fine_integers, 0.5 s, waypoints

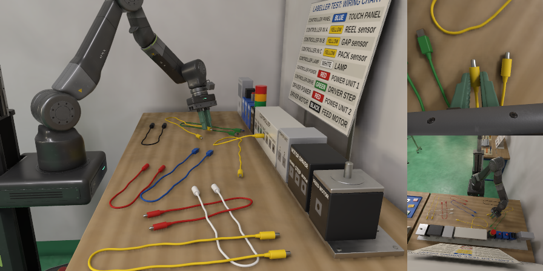R 547 214 886, 19 -28 -94, -83 -56 0, 13. Base. Camera 455 -1025 1242, 6 95 -30, 100 -7 -1
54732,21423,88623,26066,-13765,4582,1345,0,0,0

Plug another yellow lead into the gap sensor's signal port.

59029,28999,95126,29221,-7503,4993,25,-4,2,1
